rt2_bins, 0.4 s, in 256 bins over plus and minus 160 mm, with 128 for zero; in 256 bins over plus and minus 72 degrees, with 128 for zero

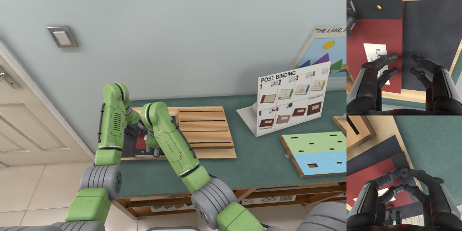R 465 63 54, 3 6 -100, -92 39 0, 15, tips 18 -15 146, 18 16 146, -18 5 142, -18 -6 142. L 567 170 49, 0 -13 -99, 3 99 -13, 28, tips 18 22 146, 18 -22 147, -18 -22 146, -18 21 147. Base. Camera 110 -1 727, 63 -2 -78, -2 -100 0

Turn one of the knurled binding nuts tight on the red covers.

0 135 118 128 128 128 38 255 128 127 128 128 128 128 128 128 128 128 128 128 128 128 128 128 128 128 194 128 128 128 128 128 128 128 128 128 128 128 128 128 128 128
